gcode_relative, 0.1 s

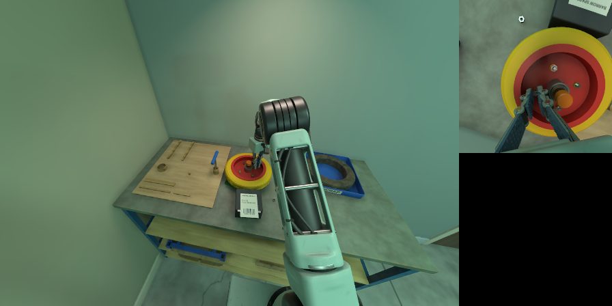R 623 118 987, 0 0 -100, -62 79 -1, 12. Base. Camera 3 151 1594, 74 14 -65, 19 -98 0

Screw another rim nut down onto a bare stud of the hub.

G91 G1 X0.0 Y0.0 Z0.0 A0.1 B-0.2 C-6.1 S0.0
